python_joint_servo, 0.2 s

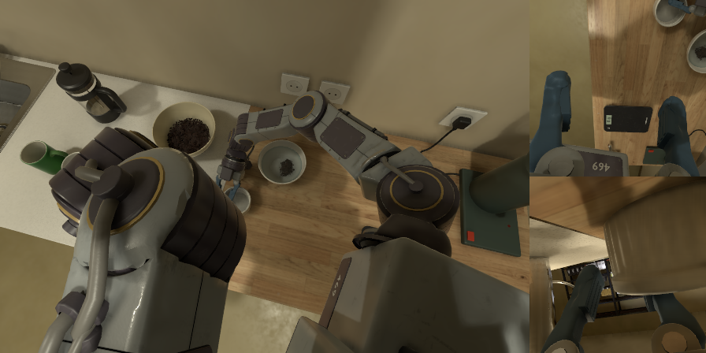R joints 63 40 71 55 26 -56 27, 398 -201 40, -7 83 -56, -100 -8 0, 25. L joints 152 -13 67 79 60 -67 8, 306 -60 438, 0 0 -100, 0 -100 0, 72. Torso joints 682. Base. Camera 185 -50 789, 16 -32 -93, -90 -44 0
right.servo_j([1.104, 0.701, 1.232, 0.954, 0.461, -0.976, 0.467])
right.gripper.move(0.025)
left.servo_j([2.661, -0.231, 1.169, 1.381, 1.053, -1.161, 0.138])
left.gripper.move(0.072)
torso.move(0.682)
base.move(0.000, 0.000, 0.000)

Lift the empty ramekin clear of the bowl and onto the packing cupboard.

right.servo_j([1.107, 0.707, 1.231, 0.960, 0.462, -0.977, 0.466])
right.gripper.move(0.033)
